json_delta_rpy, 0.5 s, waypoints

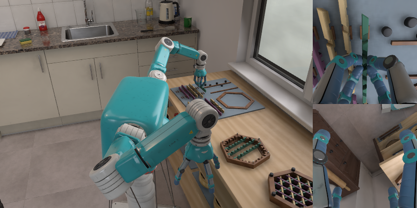R 303 -445 345, 0 0 -100, 83 56 0, 126, tips 0 -73 123, 72 0 123, 0 72 123, -72 0 123. L 298 726 58, 1 0 -100, 30 96 0, 10, tips 0 11 123, 12 0 123, 0 -12 122, -11 0 122. Base. Camera 293 -1094 974, -14 85 -51, 99 15 -3

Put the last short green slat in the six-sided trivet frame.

{"right": {"position": {"x": 0.2, "y": -0.1, "z": -0.1}, "thumb": {"thumb_x": 0.0, "thumb_y": 0.1, "thumb_z": 0.0}, "middle": {"middle_x": 0.0, "middle_y": -0.1, "middle_z": 0.0}}, "left": {"position": {"x": 44.3, "y": -101.3, "z": 25.3}, "rotation": {"roll": -0.2, "pitch": 0.2, "yaw": -11.4}, "grip": 0.00, "thumb": {"thumb_x": 0.0, "thumb_y": -11.7, "thumb_z": -6.6}, "index": {"index_x": -17.8, "index_y": 0.0, "index_z": -10.5}, "middle": {"middle_x": 0.0, "middle_y": 16.0, "middle_z": -8.9}, "ring": {"ring_x": 16.4, "ring_y": 0.0, "ring_z": -9.7}}}
